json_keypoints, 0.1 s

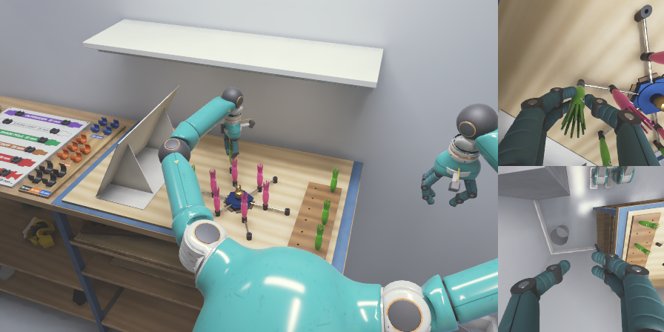R 359 -272 328, 16 1 -99, 0 100 1, 31, tips 0 -25 145, 12 24 147, -12 23 147. L 621 400 104, 3 4 -100, -77 -64 -5, 9, tips 0 12 144, 12 -14 146, -12 -15 146. Base. Camera -486 -124 975, 74 30 -60, 38 -92 0
{"right": {"points": [339.9, -273.0, 446.6, 359.0, -297.8, 328.0, 358.9, -246.7, 328.3], "thumb": [0.0, -24.7, 145.4], "index": [11.5, 23.7, 146.9], "middle": [-11.5, 23.4, 146.9]}, "left": {"points": [617.2, 395.2, 223.5, 609.3, 390.9, 103.0, 631.7, 409.5, 104.4], "thumb": [0.0, 11.8, 144.1], "index": [11.5, -14.1, 145.9], "middle": [-11.5, -15.0, 146.4]}, "base": [0.0, 0.0, 0.000]}

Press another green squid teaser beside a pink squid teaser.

{"right": {"points": [339.8, -273.0, 446.6, 359.0, -297.7, 328.0, 358.9, -246.8, 328.3], "thumb": [0.0, -24.2, 145.6], "index": [11.5, 23.6, 147.0], "middle": [-11.5, 23.4, 147.0]}, "left": {"points": [615.7, 396.3, 219.8, 611.3, 394.8, 99.5, 626.7, 407.6, 100.4], "thumb": [0.0, -23.5, 119.8], "index": [11.5, 16.4, 129.4], "middle": [-11.5, 16.5, 128.9]}, "base": [-0.1, 0.2, 0.000]}
